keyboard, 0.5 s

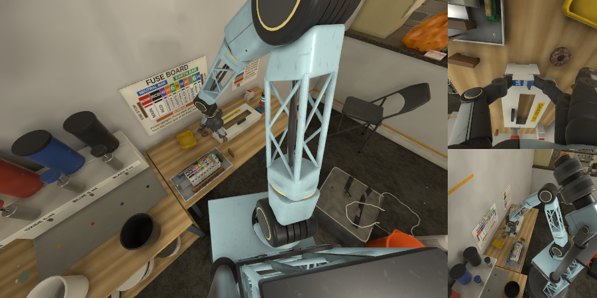R -40 684 570, 13 98 16, -69 -2 72, 37, tips 0 -30 175, 30 114 166, 0 31 177, -30 118 163. Camera 757, 0 83 55, 100 0 0

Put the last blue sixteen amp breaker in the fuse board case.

> r84 s8 e10 x15 index 0 -3 2 middle 0 -1 0 ring 0 -11 7
